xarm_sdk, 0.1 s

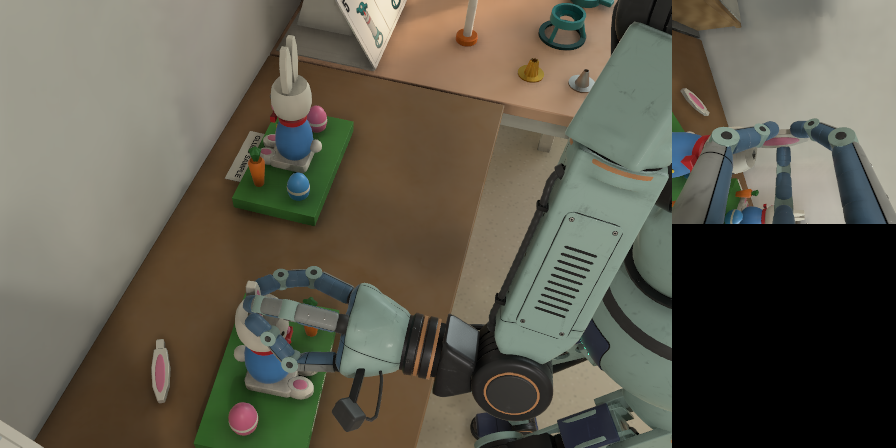R 495 152 216, 95 -30 0, -18 -56 81, 22, tips 0 -15 145, 14 9 144, -22 12 147. Base. Camera 434 507 807, -3 -61 -79, -100 5 0
arm.set_servo_cartesian([495.2, 151.8, 215.9, 90.1, -35.7, 72.2])
arm.set_gripper_position(131)
arm.move_thumb(0.0, -15.4, 144.8)
arm.move_index(14.3, 8.7, 144.3)
arm.move_middle(-21.7, 11.9, 147.2)
base.move(0.0, 0.0, 0.0)

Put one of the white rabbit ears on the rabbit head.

arm.set_servo_cartesian([491.3, 152.6, 216.9, 90.1, -35.7, 72.4])
arm.set_gripper_position(168)
arm.move_thumb(0.0, -19.4, 144.9)
arm.move_index(18.3, 11.2, 144.4)
arm.move_middle(-24.2, 13.5, 146.7)
base.move(-0.3, -0.1, 0.0)
